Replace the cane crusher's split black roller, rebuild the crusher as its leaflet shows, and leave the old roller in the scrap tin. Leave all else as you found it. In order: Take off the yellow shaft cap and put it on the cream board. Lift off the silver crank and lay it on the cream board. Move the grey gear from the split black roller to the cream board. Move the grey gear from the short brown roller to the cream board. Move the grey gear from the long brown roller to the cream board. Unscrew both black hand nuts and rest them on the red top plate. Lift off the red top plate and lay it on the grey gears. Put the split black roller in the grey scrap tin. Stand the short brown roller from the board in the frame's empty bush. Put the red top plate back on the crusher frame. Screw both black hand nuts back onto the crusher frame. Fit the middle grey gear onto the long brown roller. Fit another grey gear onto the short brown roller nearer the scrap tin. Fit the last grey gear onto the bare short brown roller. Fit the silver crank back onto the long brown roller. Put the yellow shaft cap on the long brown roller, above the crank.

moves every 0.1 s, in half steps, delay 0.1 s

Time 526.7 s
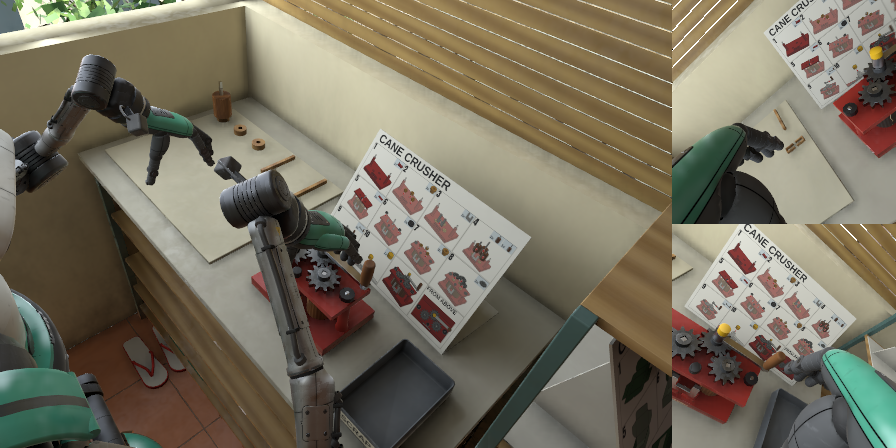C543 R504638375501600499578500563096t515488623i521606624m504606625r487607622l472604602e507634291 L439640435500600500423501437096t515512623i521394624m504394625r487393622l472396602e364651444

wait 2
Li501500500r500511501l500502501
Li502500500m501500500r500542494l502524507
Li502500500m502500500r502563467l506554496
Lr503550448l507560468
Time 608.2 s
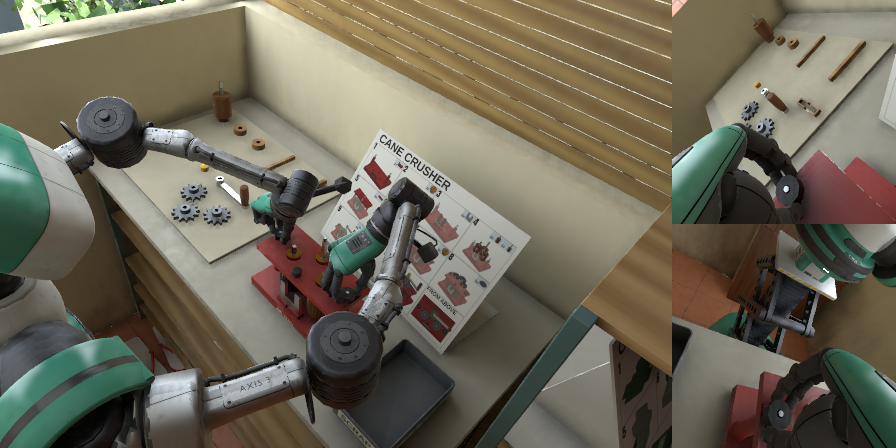C543 R522676394499600500408499462021t515526624i523563626m506562625r489543556l478542551e515633332 L487676432500600500546500411022t514474624i524436626m506436626r490457556l478459551e416618426

R500500500500502500500t500501500i500499500m500499500 L501498502500502500500t500499500i499501500m500501500
R500500500500510500500t500499500i500501500m500501500 L501498502500510500500t500501500i499500500m500500499
R499500498500522500500t500499500i499501500m500501500 L500498500500524500500t500502500i500499500m500499500
R501500497500548500500t500498500i500502500m500502500e512498459 L500498500498548501500t500502499i500498499m500498499
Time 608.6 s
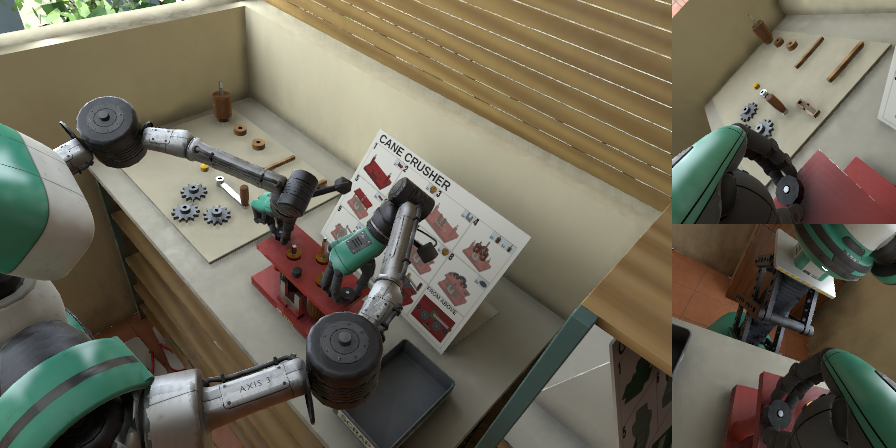C543 R522676394499600499406499466024t515525625i524565626m506563625r489543556l478542551e515633331 L487676432500600500542500409025t513476624i523435626m506435626r490457556l478459551e415618427

R502500499501582497500t501498500i500503500m500503500 L498500501497582499500t500502500i500497500m500497500
R500498500501608497500t501493500i500509500m500509500r500498502l500499501 L498500501497606499500t501507500i500490500m500490500r500501502l500501502e422496567
R499498498502618499500t500492500i500511500m500512500r500498506l501498505e516502382 L497502499497618499500t501507500i500490500m500490500r500502506l500501503
R499498498503620501500t500495500r500500505l500499504 L497502499497620499500t501504500r500501504
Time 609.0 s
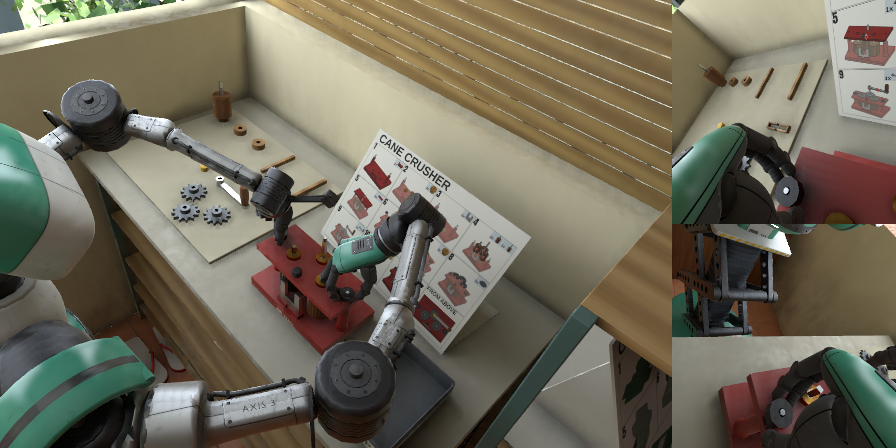C543 R523677394501600499401501513032t516522625i523569626m506568625r490542557l478541551e518633319 L487676433499600500495500400033t514479624i523431626m506431626r490457556l478459552e406615435

R500498500502622499500i500505500m500504500r500500503l500499503 L497500499497620499500r500503504l501501505
R499500498502620499500i500501499r500500502l500500502e490492392 L497502499497618499500r500502504
R500498500502616499500t500501500r500500502 L500500500496614497500l501501504
R500498500502610499500r500500502l501500502 L500500500496610497500l500500502e444538527
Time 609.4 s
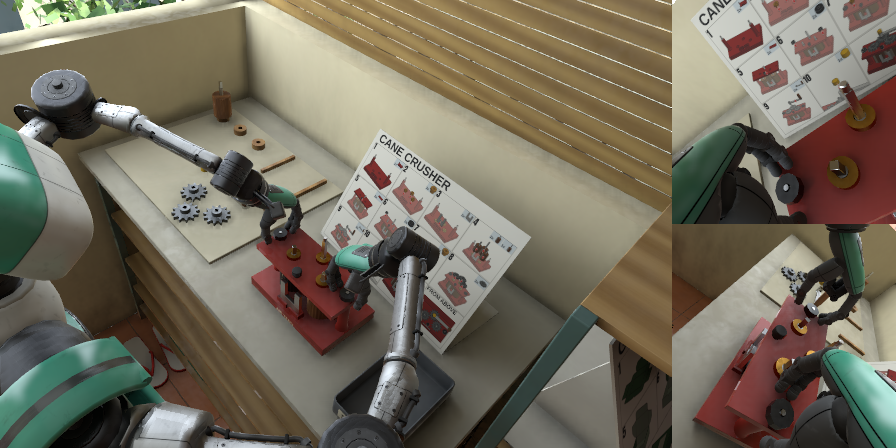C543 R523677394500600498452501588045t515517625i523577625m506577625r490541562l478540556e517632293 L487676433499600500417499445044t515483624i523424626m506424625r490461563l479461558e384621448

R500498500504604498500r500500502 L501500502496604497500r500500502
R500498500504602498500r500500502l500500502 L501500502496600497500r500499501l500500501
R498498501502600499500l500500502 L501502502497600499500r500499501
R499498503502600499500r500500501 L503500501497600499500e530564497
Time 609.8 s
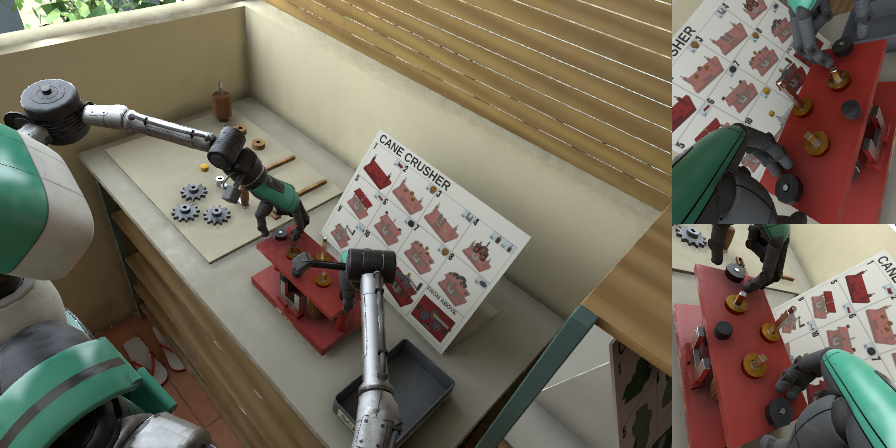C543 R523677394500600499514501599044t515517625i523577625m506577625r490541564l478540558e516631287 L487676433499600500400499505044t515483624i523424626m506424625r490460565l479461559e380627451

R501498502501604497500r500499501 L502500499497604499500r500500501
R501498502499612498500e511472567 L502502499497612499500
R500498500499616498500 L502500499497618499500
R501498502498620496500e505466606 L502500499497620499500e618498437
